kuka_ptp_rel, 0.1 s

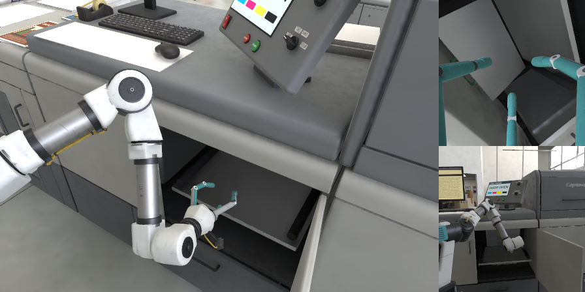R joints 143 58 105 127 135 104 -101, 185 -775 815, 72 -61 -33, 43 77 -47, 70, tips 0 -41 199, 36 21 200, -36 21 199. Torso joints 187. Base. Camera -473 -562 1548, 75 -23 -61, -27 -96 2

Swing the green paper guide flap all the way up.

PTP_REL {A1 -0.02, A2 0.01, A3 -0.07, A4 -0.04, A5 -0.02, A6 0.03, A7 0.07}
GRIP(70.0)
